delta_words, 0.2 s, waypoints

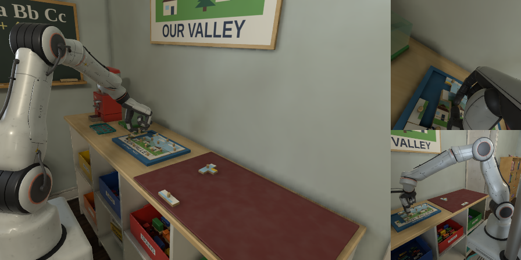R -258 420 1114, 0 100 1, 85 0 52, 0, tips 24 51 155, 26 78 157, 9 64 89, -14 61 79, -31 59 72. Base. Camera 479, 2 33 94, 100 -5 0

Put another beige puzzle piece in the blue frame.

R left 25 down 6 away 24 cw 8 tipright 1t501505498i501495497m500500500r500500500l501499501 B500500500
